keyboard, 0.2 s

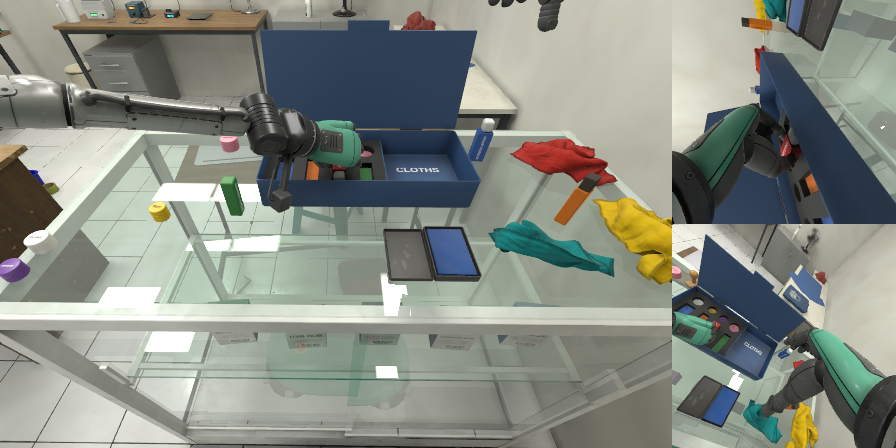R 198 67 394, 0 100 0, 0 0 100, 96, tips 15 -12 123, 21 106 124, 4 106 125, -13 107 122, -28 104 102. L 8 348 507, 1 71 70, -100 0 1, 13, tips 15 -26 124, 15 -64 125, 7 -44 63, -10 -42 56, -22 -42 51. Base. Head 0 44. Camera 414, 0 71 70, 100 0 0

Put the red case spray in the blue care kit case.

L> f5 x13
